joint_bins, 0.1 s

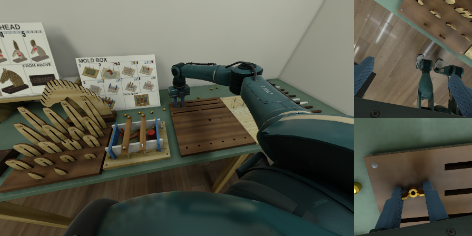R joints 88 41 -100 58 94 -80 30, 584 -354 12, 0 -1 -100, -23 -97 1, 30. L joints -25 135 36 91 130 -92 25, 437 325 298, 0 0 -100, 0 -100 0, 110. Torso joints 377. Base. Head -31 43. Camera 99 -43 441, 62 -38 -68, -52 -85 0

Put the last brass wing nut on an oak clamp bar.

129 128 128 129 128 127 128 1 128 128 128 128 128 128 128 255 128 128 128 128 128 128
